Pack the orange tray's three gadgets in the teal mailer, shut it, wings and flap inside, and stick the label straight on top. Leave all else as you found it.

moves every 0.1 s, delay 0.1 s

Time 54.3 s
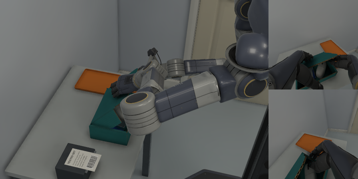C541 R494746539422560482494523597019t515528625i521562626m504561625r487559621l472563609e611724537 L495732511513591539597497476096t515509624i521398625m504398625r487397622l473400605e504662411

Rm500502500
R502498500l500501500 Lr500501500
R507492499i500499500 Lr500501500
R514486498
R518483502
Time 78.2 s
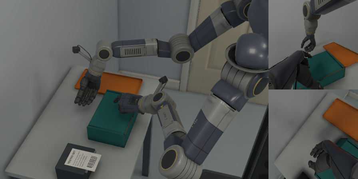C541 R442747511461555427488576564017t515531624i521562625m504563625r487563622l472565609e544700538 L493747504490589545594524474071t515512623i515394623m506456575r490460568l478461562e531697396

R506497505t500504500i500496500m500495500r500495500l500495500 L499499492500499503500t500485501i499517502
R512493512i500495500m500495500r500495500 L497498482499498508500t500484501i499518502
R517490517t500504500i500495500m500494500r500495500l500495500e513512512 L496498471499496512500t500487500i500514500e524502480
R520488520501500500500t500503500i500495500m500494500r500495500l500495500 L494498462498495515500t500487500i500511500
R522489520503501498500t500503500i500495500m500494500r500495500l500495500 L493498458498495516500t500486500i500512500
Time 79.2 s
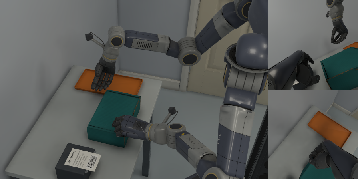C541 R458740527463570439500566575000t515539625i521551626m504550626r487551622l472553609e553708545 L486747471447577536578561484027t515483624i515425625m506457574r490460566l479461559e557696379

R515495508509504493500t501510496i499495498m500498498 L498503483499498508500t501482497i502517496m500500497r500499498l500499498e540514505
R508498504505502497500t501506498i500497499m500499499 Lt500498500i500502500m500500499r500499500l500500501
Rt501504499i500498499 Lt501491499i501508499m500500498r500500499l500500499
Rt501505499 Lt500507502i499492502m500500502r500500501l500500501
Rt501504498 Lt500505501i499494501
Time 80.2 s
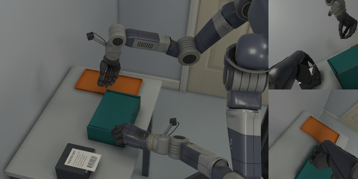C541 R463739530467579449509556582000t514539624i521549625m504549625r487551622l472553609e552708545 L485747464439572533572568485021t515478624i515428625m506457574r490459566l478461559e570699379

Rt501505499
hold
R502499501 L500500499500499501500e505503503
R505498502502500498500 L495504492500498505500e517510509
R508498504504501496500t501504498i501501500 L491510484499497509500e524514513
R510498505505502496500 L491515477499496511500e514511511
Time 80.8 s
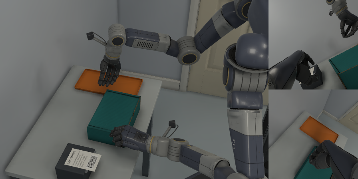C541 R465739531469582452511554584000t514539624i521549625m504549625r487551622l472553609e552707545 L483749460433568531567573486021t515479624i515428625m506457574r490459566l478461559e577703383

R509497504505502496500 L491516475499496512500e493504504
R505498502 L489516475499496513500e476500500
L487516475498496513500e470501502
R501500501 L488514477498496512500e478505507
L491511481499497510500
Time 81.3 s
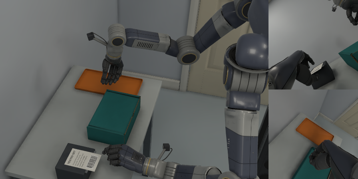C541 R467738532471585456514549586000t514539624i522548625m504549625r487551622l472553609e551707545 L476758446417551524550586488021t515479624i515428625m506457574r490459566l478461559e567704384

L496506489500498506500
hold
hold
Rt500504499
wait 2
L496499502t500494500i500505500
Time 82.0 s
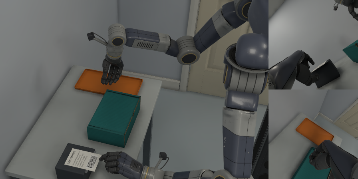C541 R467738533471585456514549586000t514539624i522548625m504549625r487551622l472553609e551707545 L474759443414547522545588489021t515479624i515428625m506457574r490459566l478461559e566706386

L491499503
L488500504499500500500i500505500
L488500504t500496500i500505500
L489499504t500496500i500505500
L491499504t500496500i500505500
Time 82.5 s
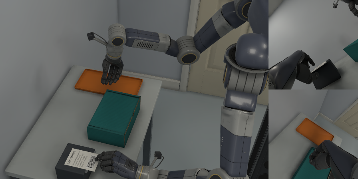C541 R467738533471585456514549586000t514539624i522548625m504549625r487551622l472553609e551707545 L469759444415547522546588488011t515472624i515435626m506457574r490459566l478461559e562707388

L495499503t499496500i500505500
L498499501t499496500i500505500
L499499500t500496500i501505500
Lt500495500i501506500
L500499501t500495500i500506500
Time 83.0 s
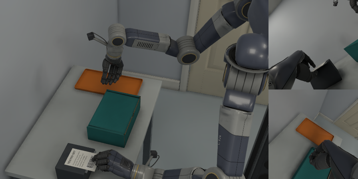C541 R467738533471585456514549586000t514539624i522548625m504549625r487551622l472553609e551707545 L466759445415547522546588488001t515465624i516442626m506457574r490459566l478461559e561707389

L500499501t500495500i500506500
L500499501t500495500
L500499501t500498500
L499499501t501491497i502509497m500500499r500500499
L498500501t502483493i503517493m500500497r500500497l501500497
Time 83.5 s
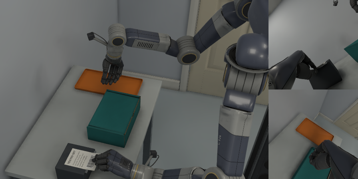C541 R467738532471585456514549586000t514539624i522548625m504549625r487551622l472553609e551707545 L466759445414547522546588488000t515462625i516448626m506457574r490459566l478461559e561707389

L499500501t503477490i504521490
L500499501m500500497r500500497
L500499502m500500497r500500497l501499498
L500497501i503519491m500500497l501499498
L501492501t503479491m500500497r500500497l500500498
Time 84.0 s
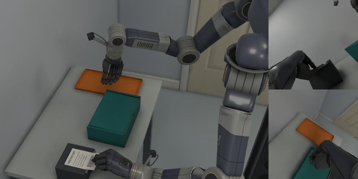C541 R467738533471585456514549586000t514539624i522548625m504549625r487551622l472553609e551707545 L465759445414547522545588488000t515460624i517450625m506457570r490460561l479460556e560707389

L501487501m500500497l500500498e506497495
L502480501m500500497r500499497l500500498
L502474500
L502469500t503481492m500500497r500499498l500499498
L501467500
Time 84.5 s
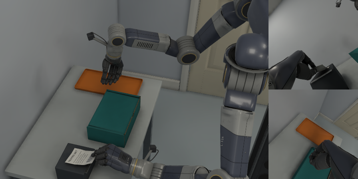C541 R467738533471585456514549586000t514539624i522548625m504549625r487551622l472553609e551707545 L465749445415547522546588488000t515459623i517450625m506457565r490459558l479460553e564703384

L501470501e509492491
L501475501m500499499r499499499l500499499e509495494
L501485500500500501500
L501494500
hold
